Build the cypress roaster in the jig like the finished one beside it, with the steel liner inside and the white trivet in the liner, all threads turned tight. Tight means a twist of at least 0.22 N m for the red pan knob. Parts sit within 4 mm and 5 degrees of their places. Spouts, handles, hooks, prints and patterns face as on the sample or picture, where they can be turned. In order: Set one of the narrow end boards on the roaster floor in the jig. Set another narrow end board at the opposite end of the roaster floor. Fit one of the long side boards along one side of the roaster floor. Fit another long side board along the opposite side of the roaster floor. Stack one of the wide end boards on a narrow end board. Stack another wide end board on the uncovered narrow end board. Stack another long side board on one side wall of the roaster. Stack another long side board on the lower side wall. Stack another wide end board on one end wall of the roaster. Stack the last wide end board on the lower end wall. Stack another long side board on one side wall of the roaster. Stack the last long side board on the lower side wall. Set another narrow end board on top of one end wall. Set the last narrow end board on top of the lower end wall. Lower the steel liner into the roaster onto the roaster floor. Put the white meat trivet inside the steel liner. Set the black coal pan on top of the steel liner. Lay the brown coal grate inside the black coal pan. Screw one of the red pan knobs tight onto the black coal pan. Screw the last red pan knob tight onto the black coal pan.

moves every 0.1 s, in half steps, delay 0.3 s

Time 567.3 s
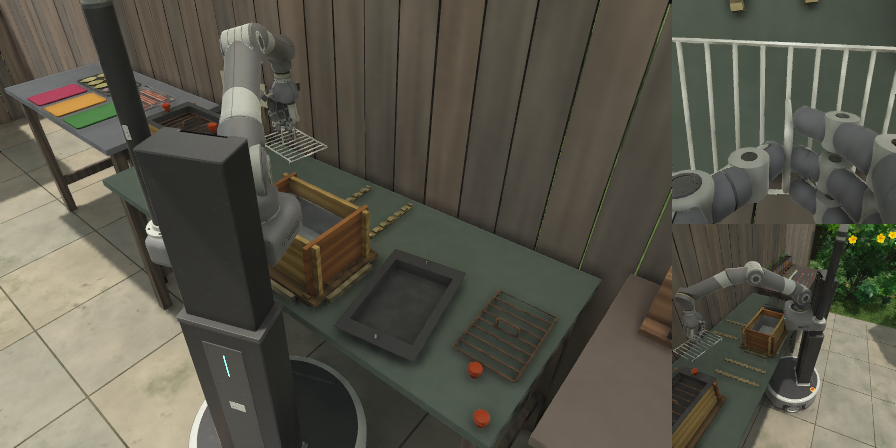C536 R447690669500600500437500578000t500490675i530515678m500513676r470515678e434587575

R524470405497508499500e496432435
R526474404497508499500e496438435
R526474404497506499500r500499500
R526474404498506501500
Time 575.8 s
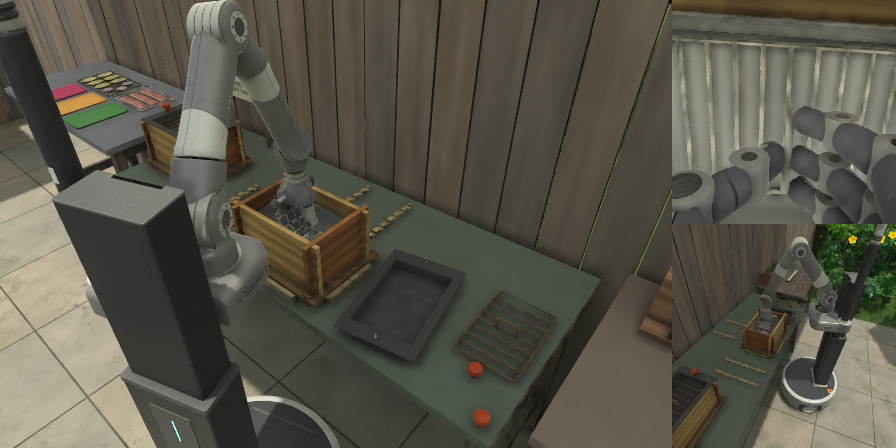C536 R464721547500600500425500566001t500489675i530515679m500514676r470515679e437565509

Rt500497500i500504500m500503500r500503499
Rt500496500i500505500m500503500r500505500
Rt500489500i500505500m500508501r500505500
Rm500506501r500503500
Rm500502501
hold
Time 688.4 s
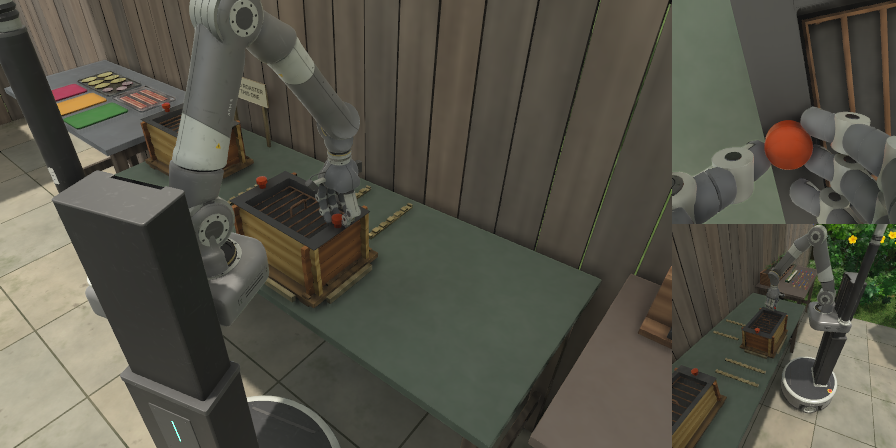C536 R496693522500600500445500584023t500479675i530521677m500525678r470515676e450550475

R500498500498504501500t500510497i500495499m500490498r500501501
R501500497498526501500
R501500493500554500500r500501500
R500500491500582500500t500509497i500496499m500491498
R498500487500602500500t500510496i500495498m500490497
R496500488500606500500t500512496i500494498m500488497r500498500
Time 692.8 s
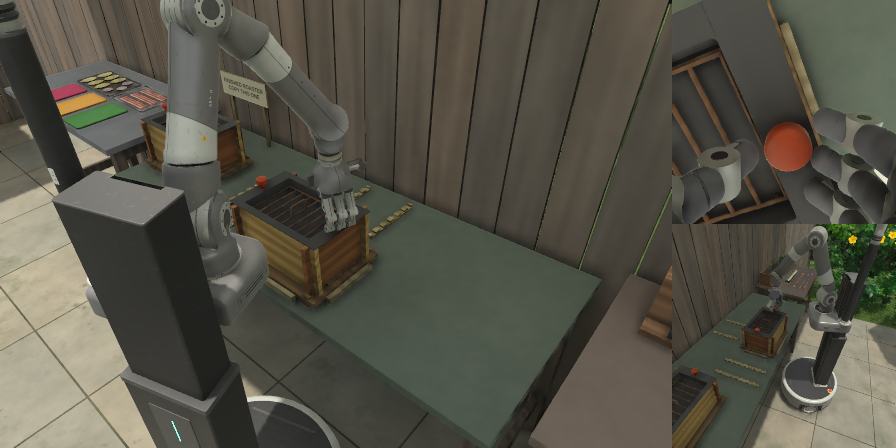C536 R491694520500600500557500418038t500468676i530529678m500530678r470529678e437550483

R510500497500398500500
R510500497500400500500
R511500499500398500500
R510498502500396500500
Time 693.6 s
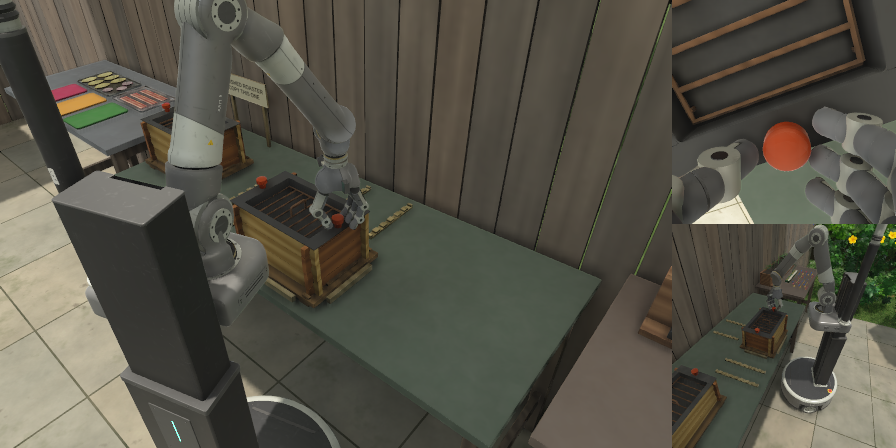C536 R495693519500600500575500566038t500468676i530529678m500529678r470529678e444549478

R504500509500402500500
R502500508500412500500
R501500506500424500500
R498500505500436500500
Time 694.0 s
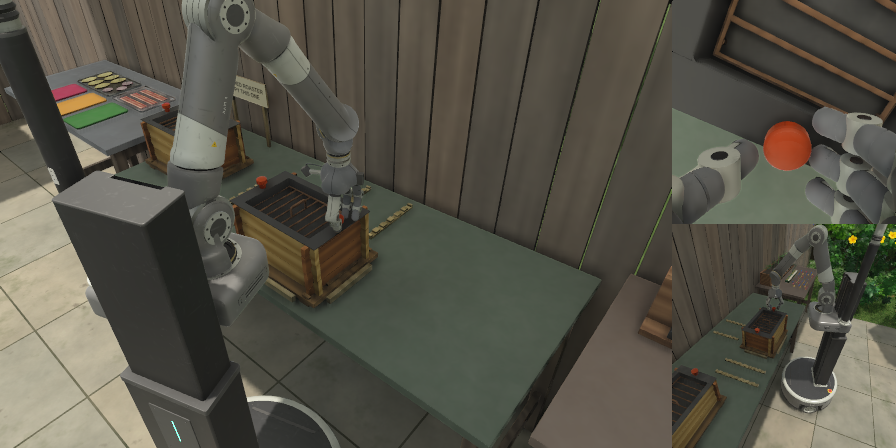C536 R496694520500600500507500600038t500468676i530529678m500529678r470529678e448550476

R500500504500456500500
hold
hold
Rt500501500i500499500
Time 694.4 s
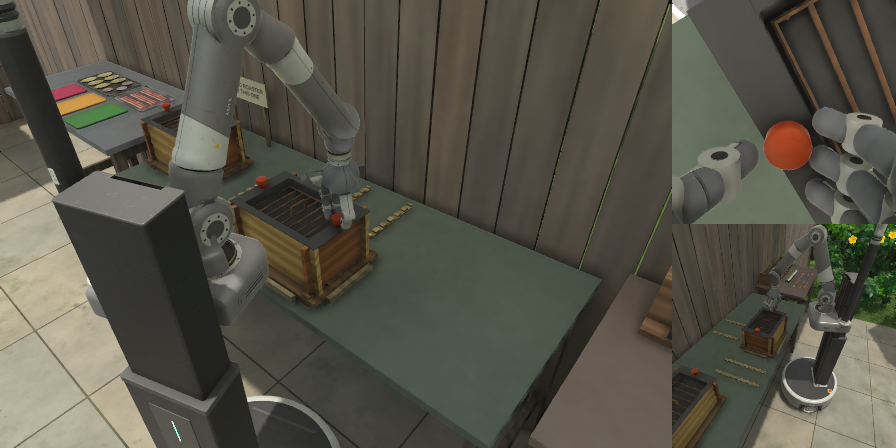C536 R496694521500600500462500592038t500468676i530529678m500529678r470529678e450550476

Rt500509500i500495500m500491500r500491500
Rt500510500m500490500r500490500
Rt500505500i500495500m500495500r500495500
Rt500504500i500495500m500501500r500496500
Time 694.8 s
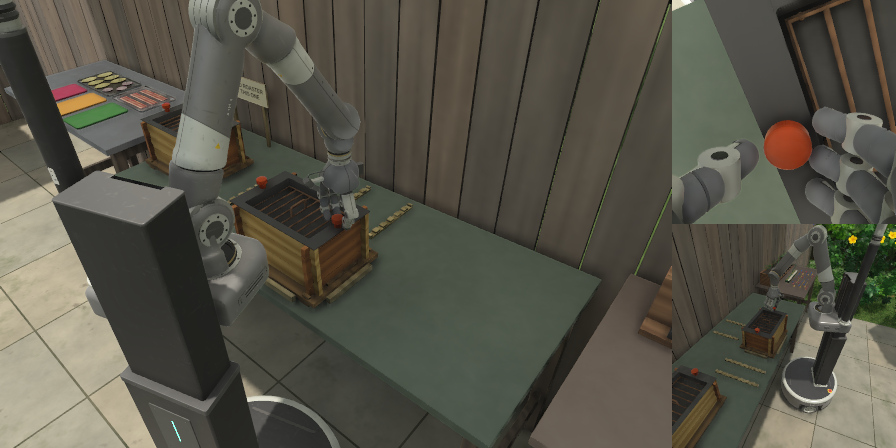C536 R496694522500600500458500591034t500470676i530528678m500528678r470528678e450550476

Rt500500499i500495500
Rt500506498i500498499m500495498r500498499
Rt500514495i500495498m500489497r500494498
Rt500515495i500494498m500488497r500494498
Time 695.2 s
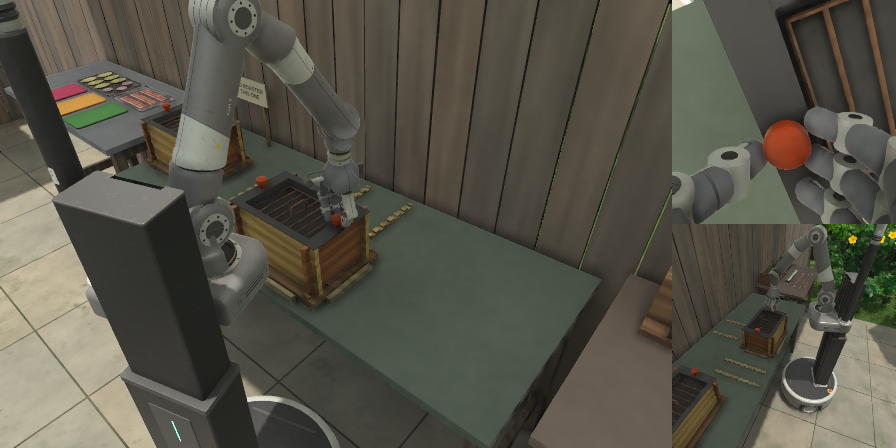C536 R496693522500600500459500591027t500476676i530522678m500526679r470520678e450550476

Rt500513495m500490497r500496499
Rt500512496i500494498m500489497
Rt500511496
Rt500510496i500495498
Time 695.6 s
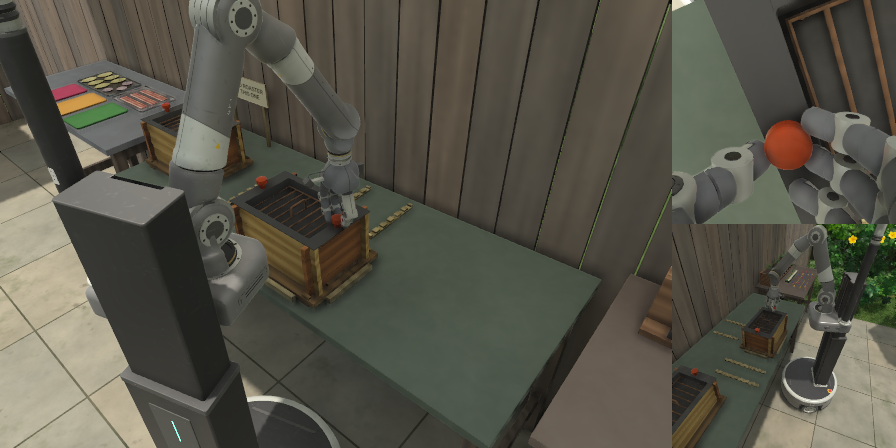C536 R496694521500600500459500591023t500478675i530521678m500525678r470514676e450550476

Rt500509497m500490497r500501500
R499498498498514501500i500496499m500490498
R500498496498538501500t500508497
R498500492500568500500
R496500488500594500500t500510496
R496500488500604500500t500511496i500495498m500489497r500499500
R493500490500606500500t500512496
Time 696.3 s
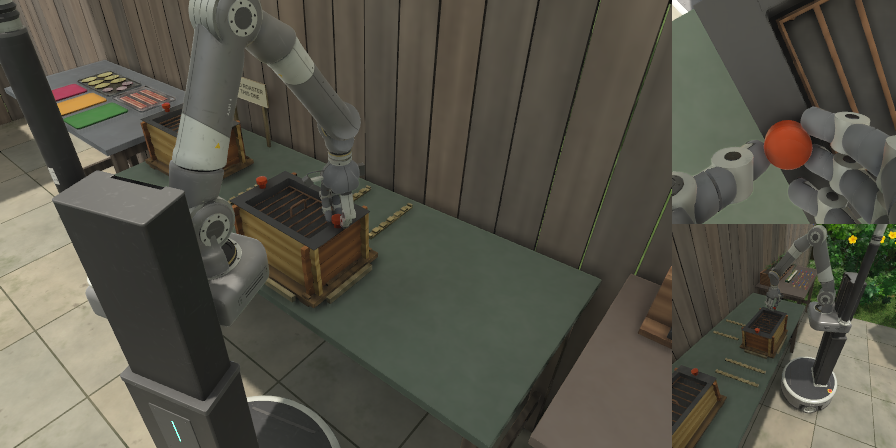C536 R496694521499600500478500598023t500478675i530521678m500525679r470515676e449550476

R491500491500606500500
R489500492498604501500t500511496r500499500
R488500495498604501500
R489500496500602500500
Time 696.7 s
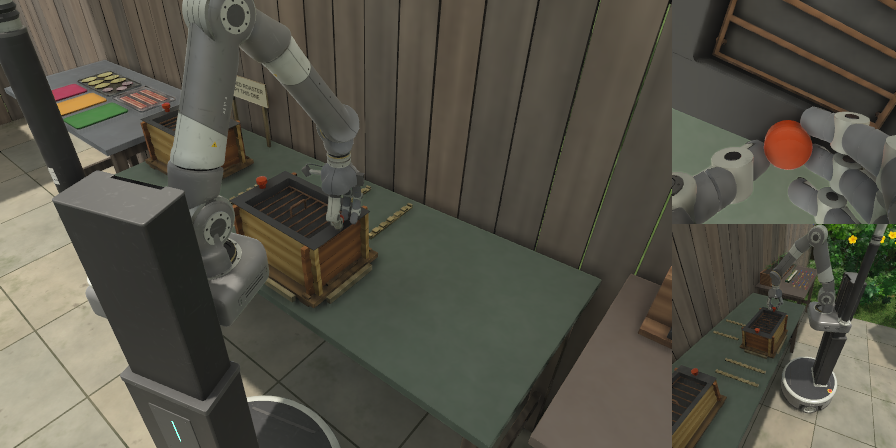C536 R495694519500600501553500585023t500478675i530521678m500525679r470515676e446549477

R488500499500600500500t500510497
R487500502500600500500t500509497r500501500
R488500504500600500500
R489500505500602500500i500496499m500489497
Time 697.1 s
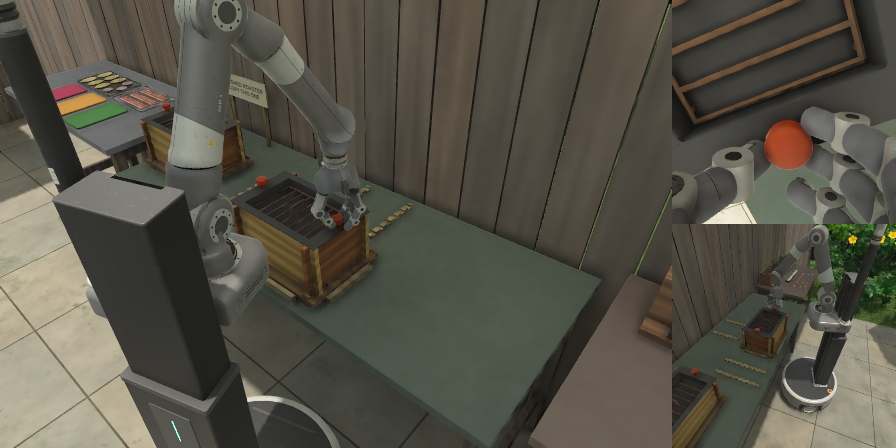C536 R493694518500600501599500512023t500479675i530521678m500525679r470514676e442549479

R490500507501602502500
R492500511501604502500
R495500512500604500500
R497500513500604500500
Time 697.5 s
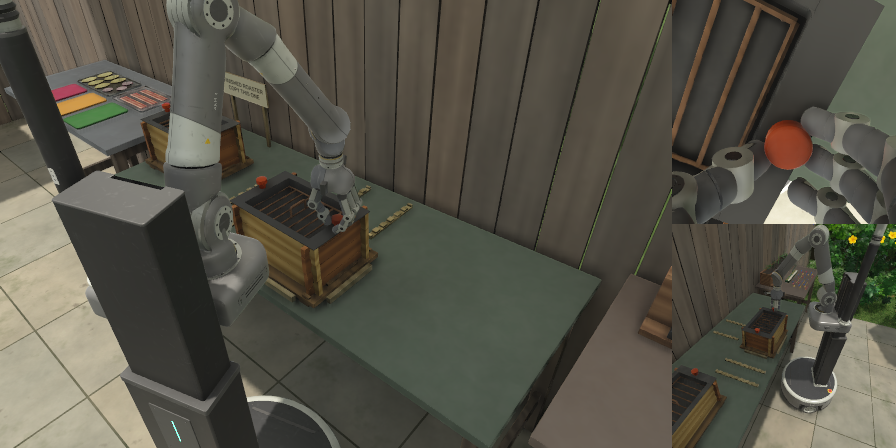C536 R491694519500600501580500439023t500479675i530521678m500525679r470515676e438549481

R500500513500606500500e474510533
R502500513500606500500
R504500512500598500500
R505500511500586500500
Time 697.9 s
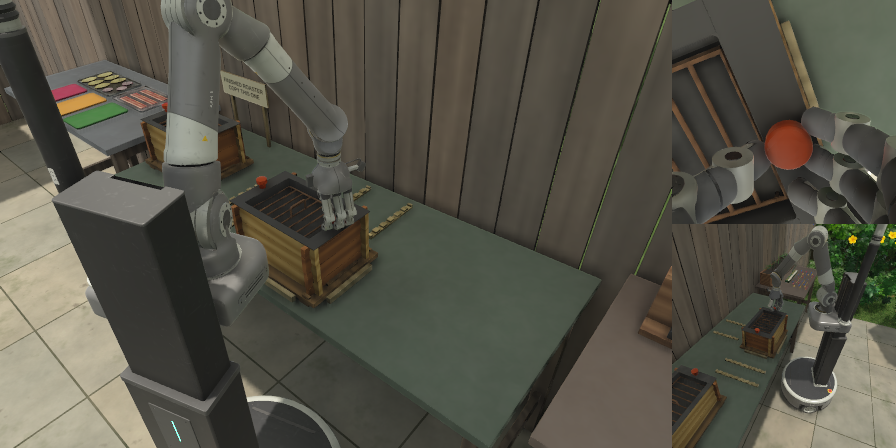C536 R490694521500600500521500402023t500479675i530521678m500525679r470515676e433551487

R506500508500572500500
R505500506500558500500
R504500504502534499500
hold
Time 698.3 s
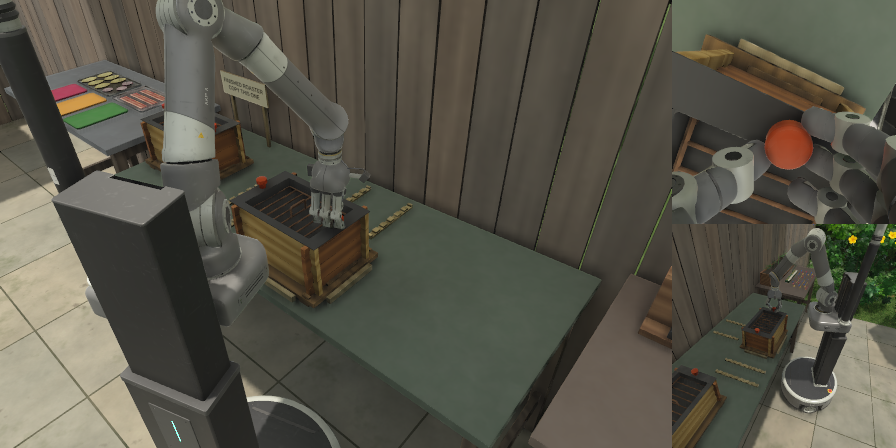C536 R491694523500600499447499415023t500479675i530521678m500525679r470515676e428554494

hold
R500500500t500506498i500497499m500492498
R502500499t500502499i500499499m500497499
R501500497t500499500i500501500m500501500r500501500
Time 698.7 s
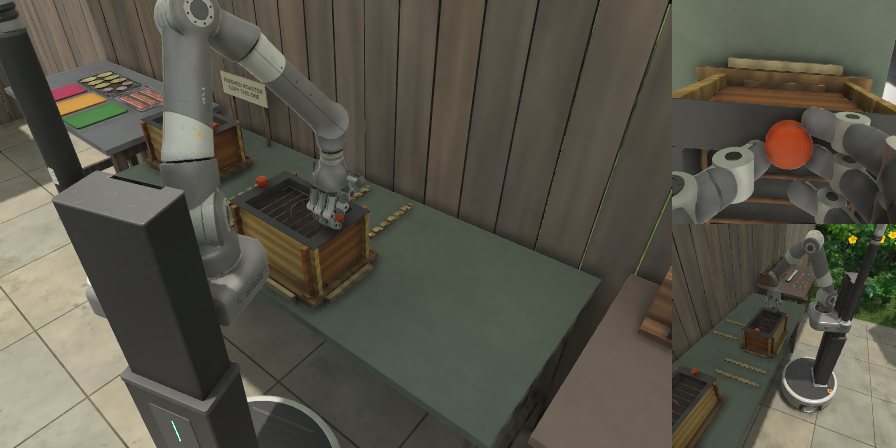C536 R491694523500600500435500424023t500479675i530521678m500525679r470515676e427555496

R503500496500494500500t500498500i500502500m500502500r500502500
R500500496500474500500t500497500i500503500m500503500r500504500
R499500494500448500500t500496500i500505500m500504500r500505500
R497500490500418500500t500492500i500506500m500506499r500510501
R495500489500396500500m500503499r500510501
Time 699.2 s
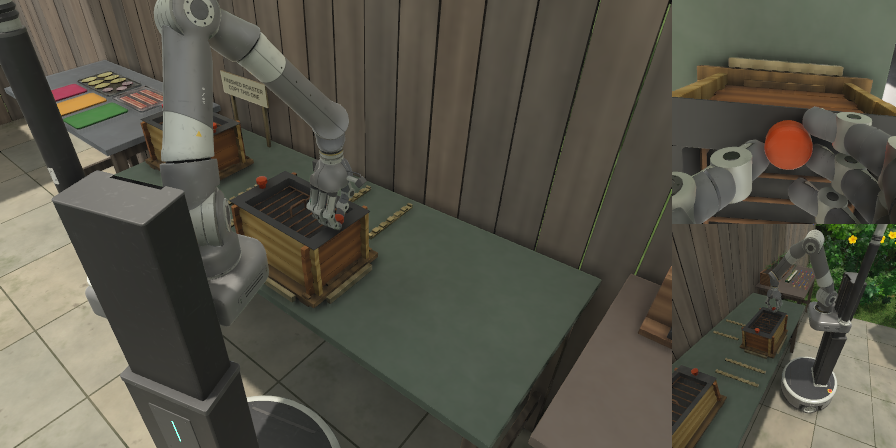C536 R491694523500600500442500419028t500476676i530523678m500528679r470517676e428554494

R495500489500390500500m500500499r500508501
R500500491500390500500m500498500r500504501
R503500492500392500500r500502501
R504500489500396500500
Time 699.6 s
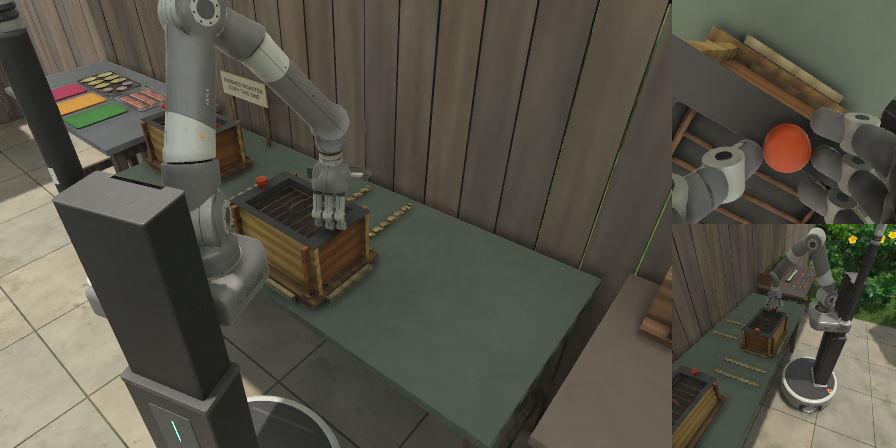C536 R490694521500600500510500400039t500469676i530529678m500531678r470527677e433551488

R504498491500396500500
R507500492500396500500
R508500494500398500500
R509500496500400500500
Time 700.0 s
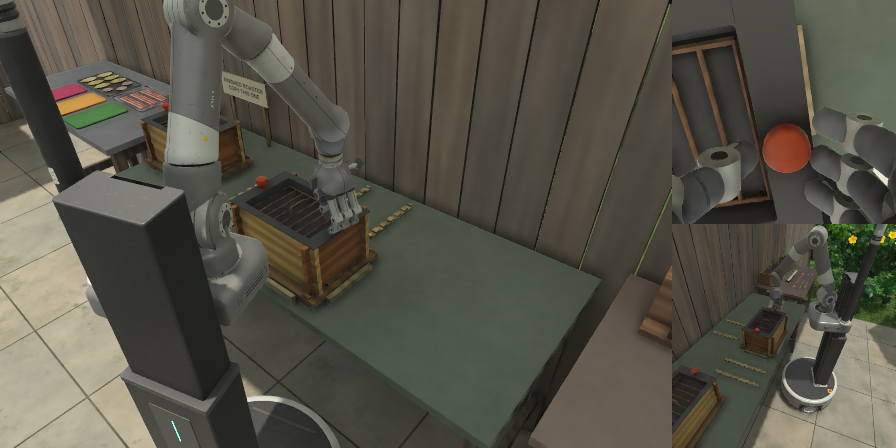C536 R491694519500600500579500439038t500468676i530529678m500530678r470529678e438549482

R510500497500400500500
R509500500501398502500
R510500502500396500500
R511500504500396500500
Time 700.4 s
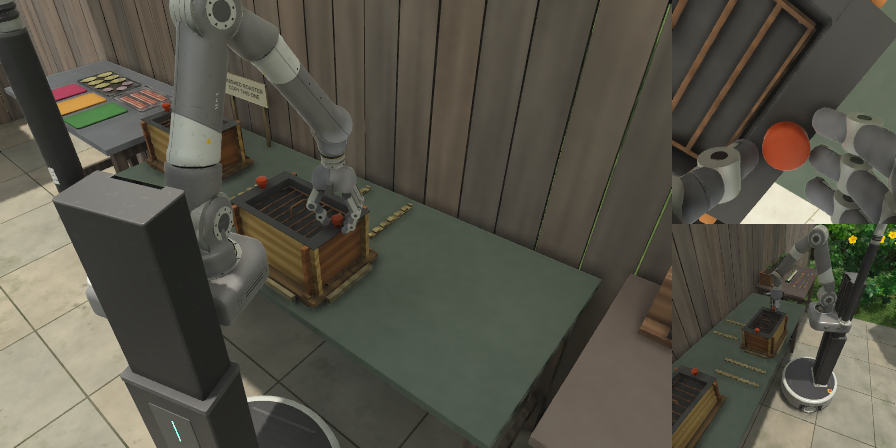C536 R493694518500600500600500502038t500468676i530529678m500530678r470529678e442549479

R510498506500396500500
R508500507500398500500
R504500507500400500500
R504500507500412500500
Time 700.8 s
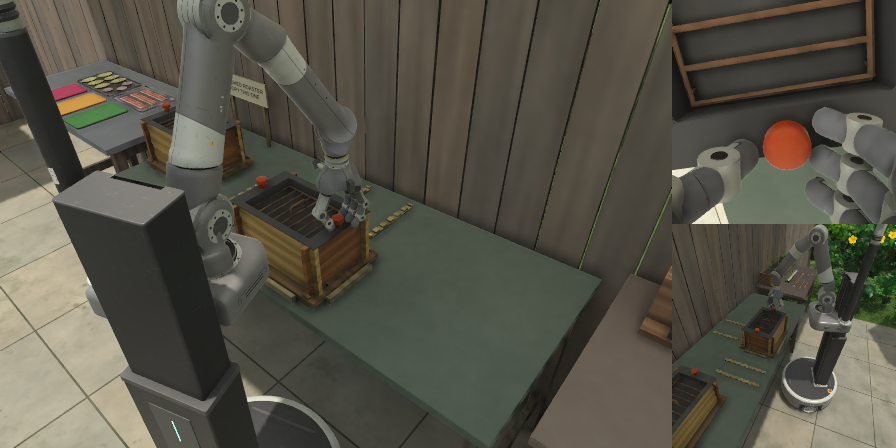C536 R495694519500600500568500573038t500468676i530529678m500530678r470529678e446549477

R503500505500432500500
R502500504500460500500
R499500503500486500500
hold
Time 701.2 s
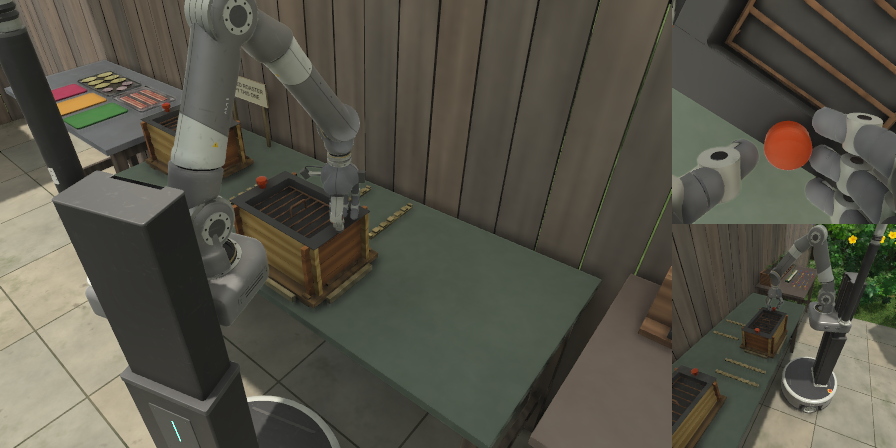C536 R496694520500600500499500600038t500468676i530529678m500530678r470529678e449550476

hold
Rt500502500i500498500m500497500r500498500
Rt500511500i500490500m500489500r500489500
Rt500512500i500489500m500488500r500488500
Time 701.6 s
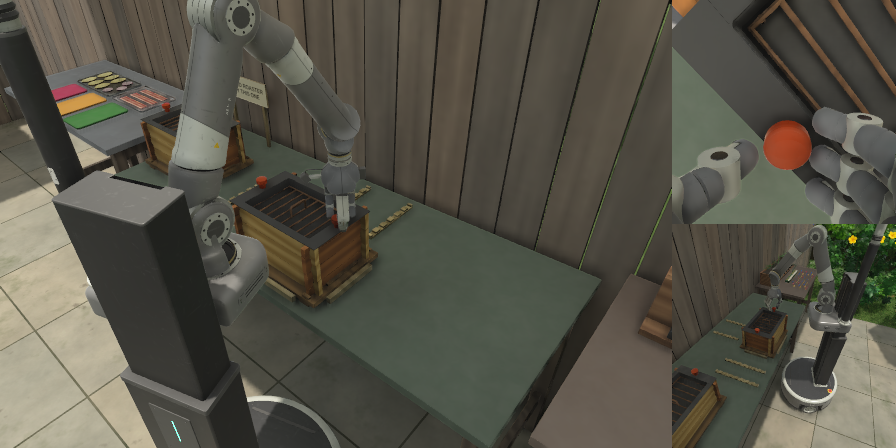C536 R496694521500600500493500600038t500468676i530529678m500530678r470529678e449550476

Rt500508500i500493500m500493500r500493500
Rt500502498i500502499m500498498r500502499
Rt500512494i500497498m500493496r500498498
Rt500518491i500493496m500489495r500494496
Rt500514494i500494498r500495498
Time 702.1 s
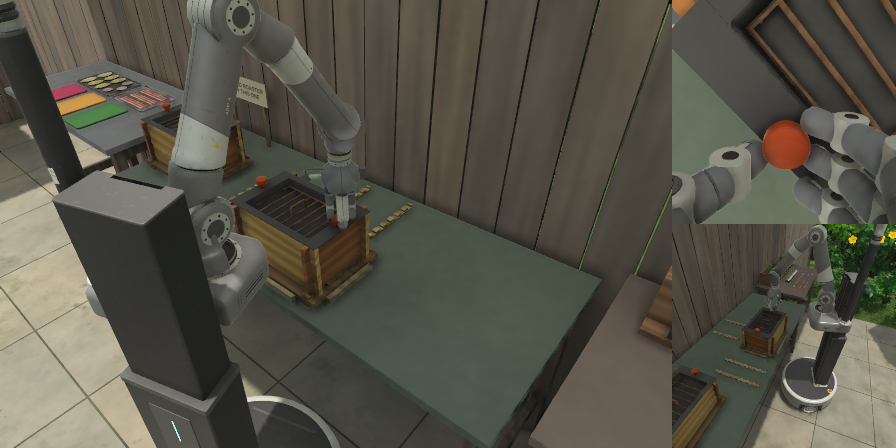C536 R496694521500600500493500600025t500476676i530521678m500524679r470519678e449550476

Rt500516494i500492498m500486496r500495499
hold
hold
Ri500492498m500485496r500498500
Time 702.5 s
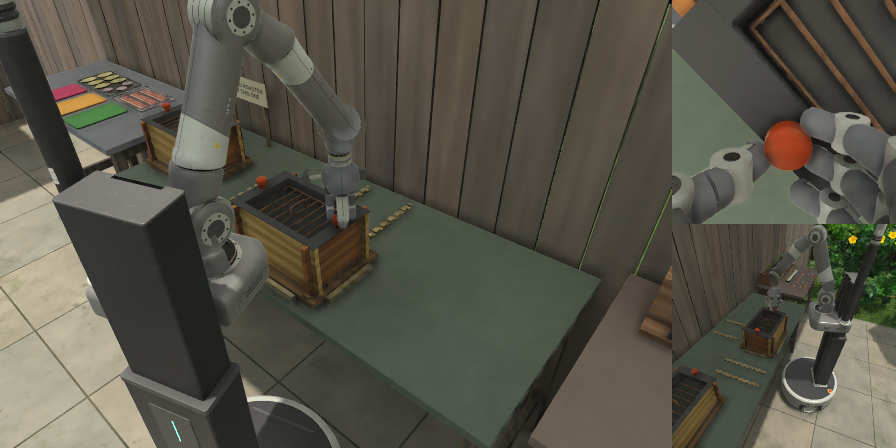C536 R496694520500600500493500600023t500479674i530520677m500524678r470513675e449550476

R500498500
hold
R500496500
hold
Rt500517494i500491497r500499500
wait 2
R498498496500524500500
R497498495500552500500
R496498493500576500500t500518493i500489497m500483495r500499500
R496498491498594501500t500522491i500487496m500481494r500497499
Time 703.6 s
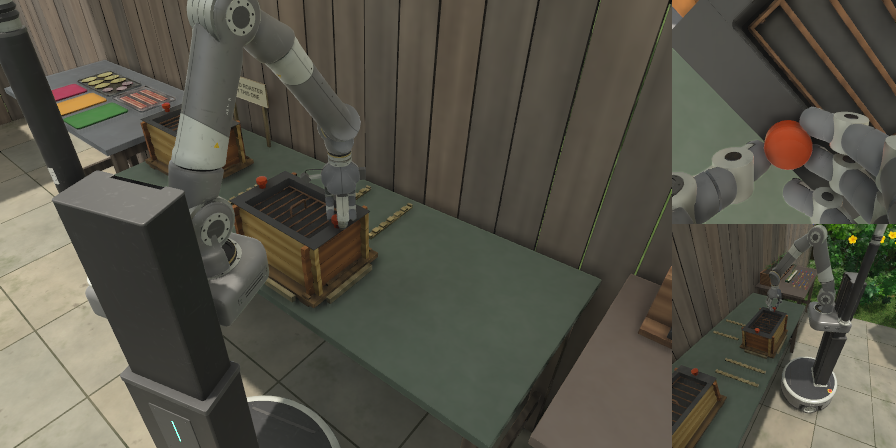C536 R496694520500600500500500600022t500479675i530520677m500524678r470511675e449550476

R491498491498602501500t500524489i500486495m500479493r500495498
R489498492500604500500r500496498
R490498494500604500500t500523489r500498499
R489498496500604500500t500522490m500480493
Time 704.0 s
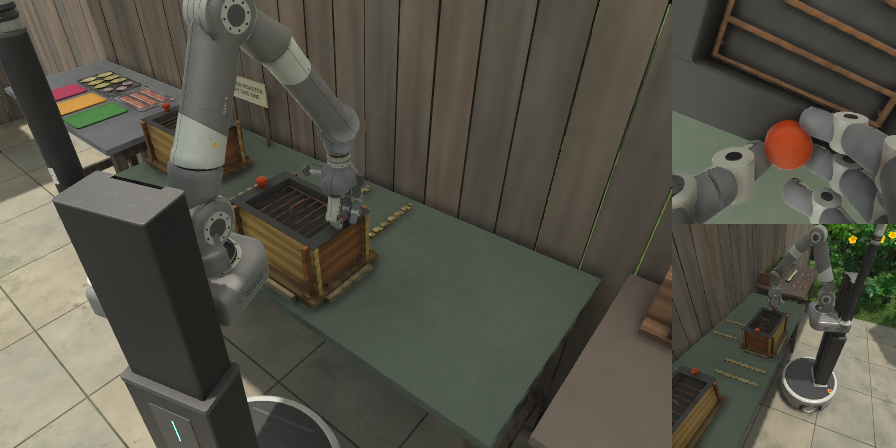C536 R495694519499600500554500584022t500479675i530520678m500524679r470509674e446549477

R488498499500602500500
R489498501498600501500
R490498503499600503500t500521490r500501500
R491498504500602500500
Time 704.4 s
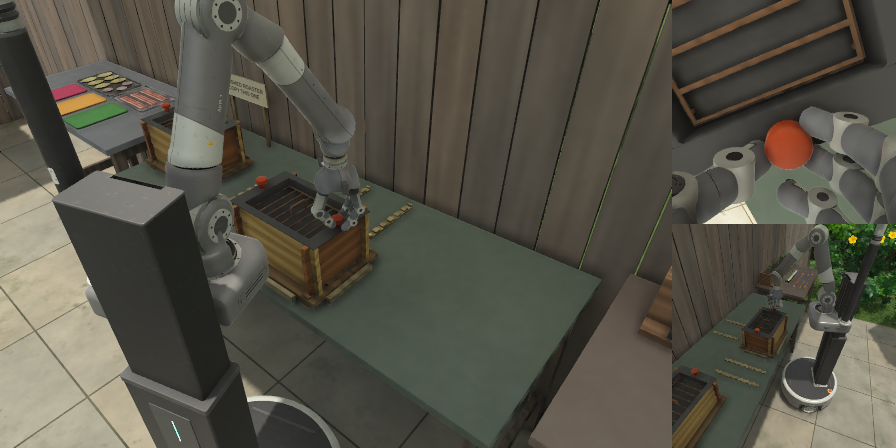C536 R493694518501600501599499511022t500480675i530520678m500524679r470506673e442549478

R490498507500604500500
R493498508500602500500
R496498509500602500500
R496498509500592500500
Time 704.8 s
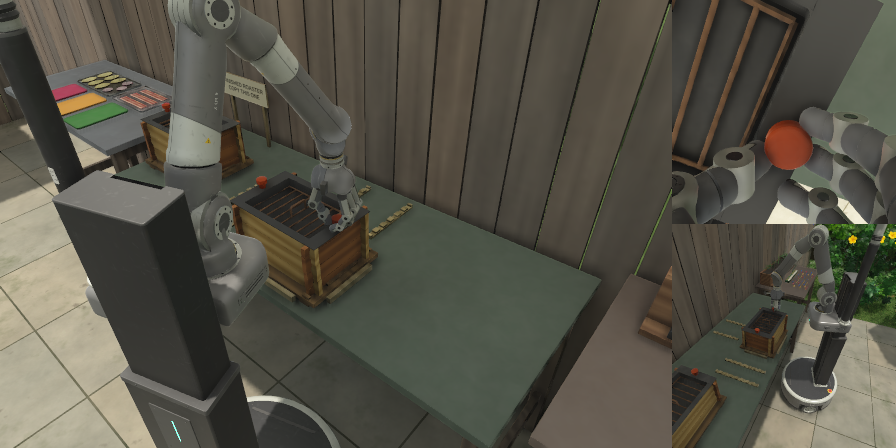C536 R491694519501600500584500446022t500480675i530520677m500524679r470507673e438549482

R497498508500578500500
R498498505501562502500
R500498504501548502500
R502498504502538499500t500516494i500489496m500483495r500503502
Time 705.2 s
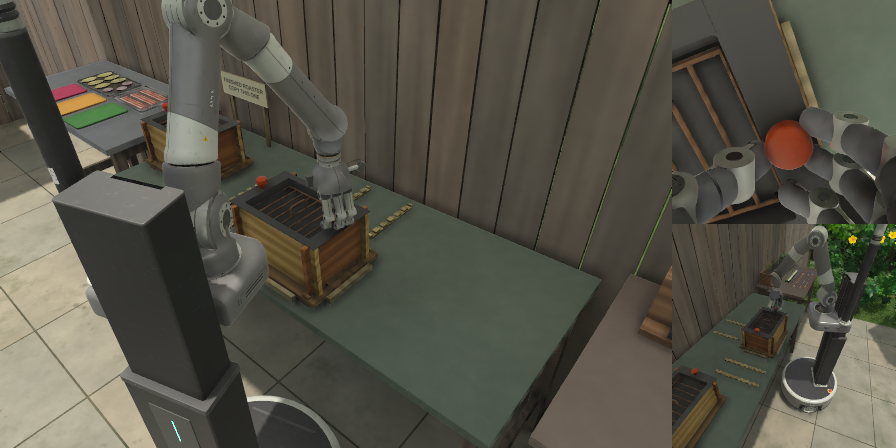C536 R490694521501600500520499402022t500480675i530520677m500524679r470507673e434550486

R502498504502530499500t500517493m500482495
R501498502500522500500t500520491i500487495m500481494r500500501
R501498502500514500500t500522490m500480493r500498499
R501498502500510500500t500521491
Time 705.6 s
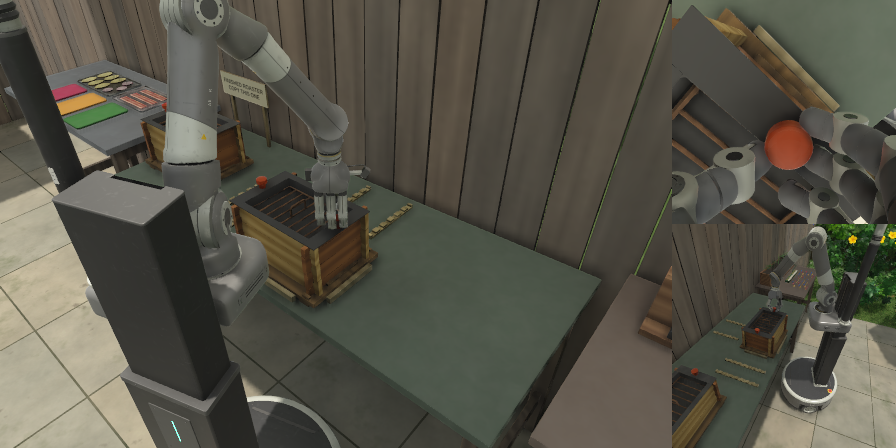C536 R490694522501600500492500400022t500479675i530520677m500524679r470509674e433551488

R500498500500510500500
R501498502502510499500t500520491
R501498502502510499500
R500498500500510500500
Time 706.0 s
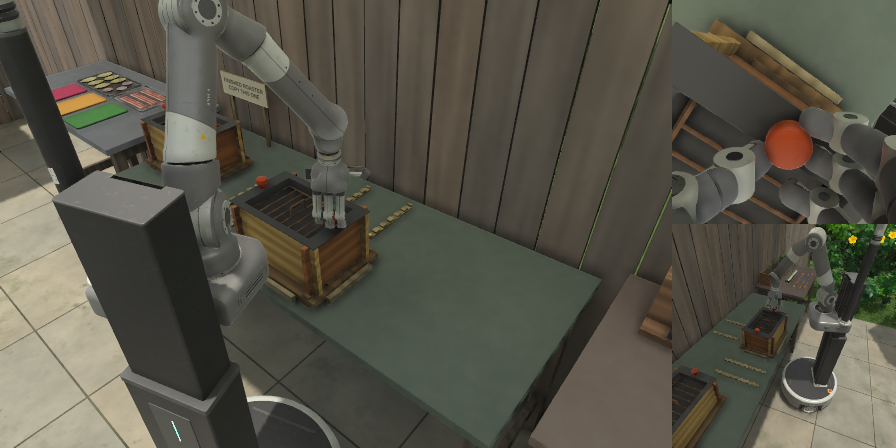C536 R490694522500600499482499402022t500480675i530520677m500524679r470508674e432552489

R500500500500498500500
hold
hold
hold
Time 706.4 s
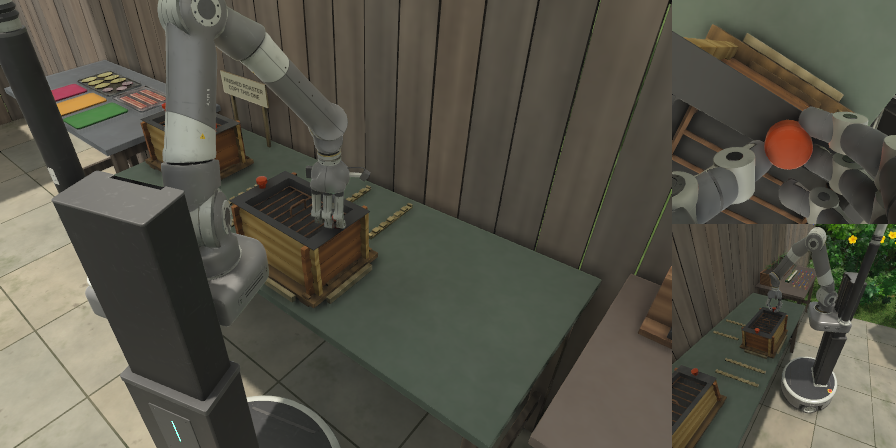C536 R490694522500600499477500403021t500480675i530519677m500524679r470508674e432552489

hold
R501500502500516500500
R502500504500530500500
R501500502500522500500
R500498500502510499500
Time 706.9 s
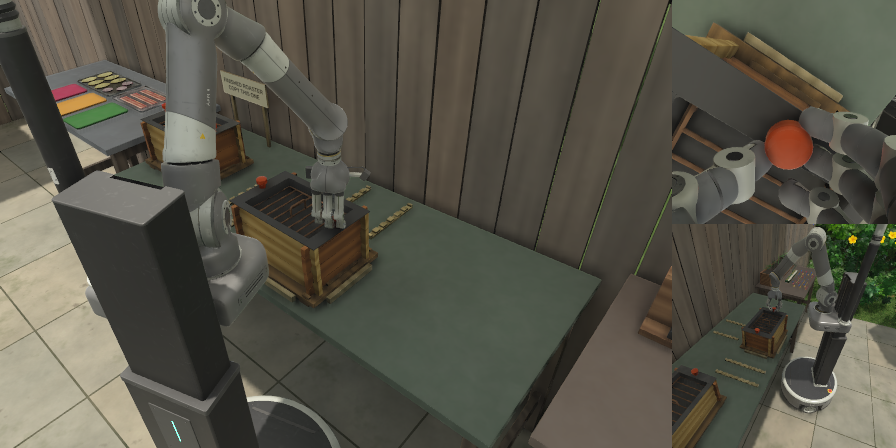C536 R490694522500600500478500402021t500480675i530519677m500524679r470508674e431552490

R502498499
hold
Rt500515494i500491497m500485496
Rt500505498i500497499m500495499
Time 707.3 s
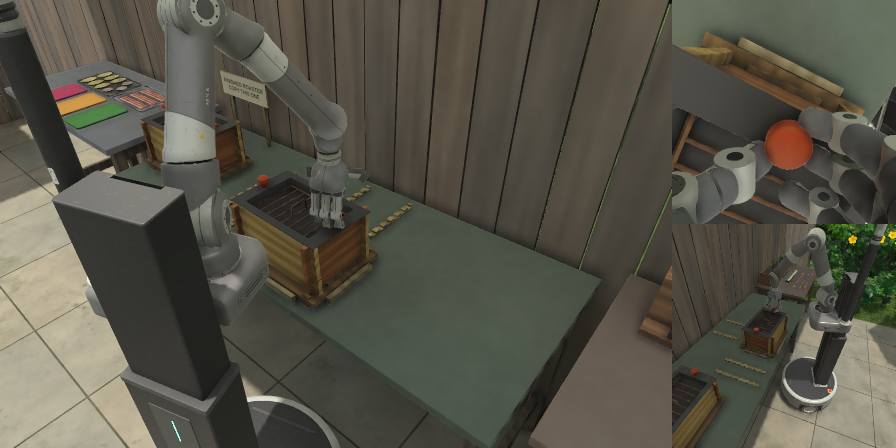C536 R490694522501600500468500405021t500480675i530519677m500524679r470508674e431552490

Rt500499500i500501500m500501500r500501500
Rt500498500i500502500m500502500r500502500
Rt500497500i500503500m500503500r500504501
Rt500496500i500504500m500503500r500505501
Rt500488500i500513500m500510499r500518502
Rt500486500i500515500m500507499r500519503
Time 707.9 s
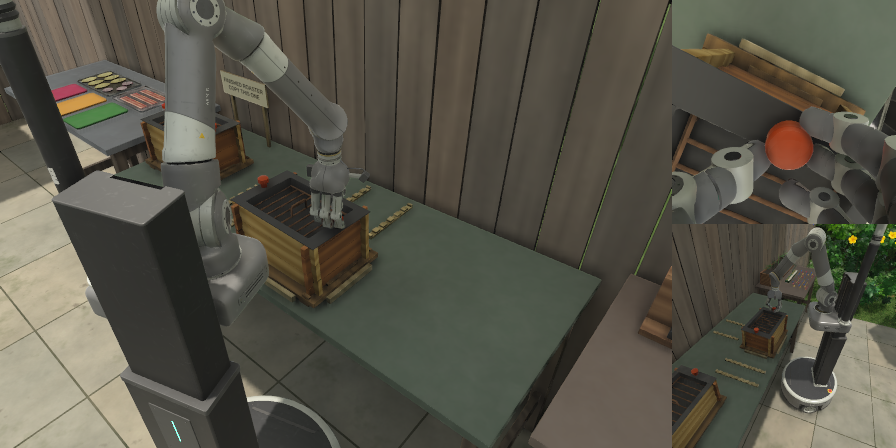C536 R490694522501600500467500406027t500477675i530521677m500527679r470509674e431552490

Rt500491500i500508500m500503499r500516502
Ri500502501m500499500r500509502
hold
Rm500499500
